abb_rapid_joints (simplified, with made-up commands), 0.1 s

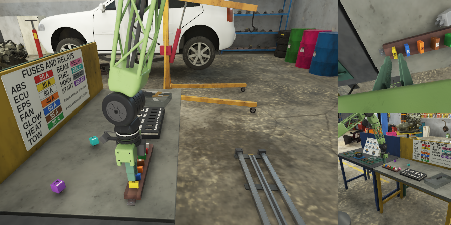R joints -13 57 107 0 16 -10, 816 176 59, 0 0 -100, 39 -92 0, 18. Torso joints 816. Base. Camera 484 572 510, 42 -81 -42, -89 -45 -2
MoveAbsJ [-13.0,57.2,106.8,0.4,16.1,-10.3], v10, fine, tool0;
g_MoveTo 18.1;
Set_torso [815.6];
Set_base [0.0,0.0,0.0];

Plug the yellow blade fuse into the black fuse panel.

MoveAbsJ [-13.1,58.0,106.5,0.4,15.7,-10.4], v40, fine, tool0;
Set_base [0.0,-0.2,0.0];
